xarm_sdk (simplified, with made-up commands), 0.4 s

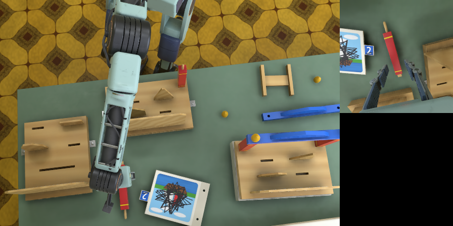R 636 216 56, -6 -4 -100, 53 -85 0, 56. Camera 634 395 1194, -23 -10 -97, -42 91 0
arm.set_servo_cartesian([636.4, 216.1, 56.2, 179.7, 4.3, 32.1])
arm.set_gripper_position(346)

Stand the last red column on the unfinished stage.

arm.set_servo_cartesian([628.9, 213.1, 28.6, 179.7, 4.3, 32.1])
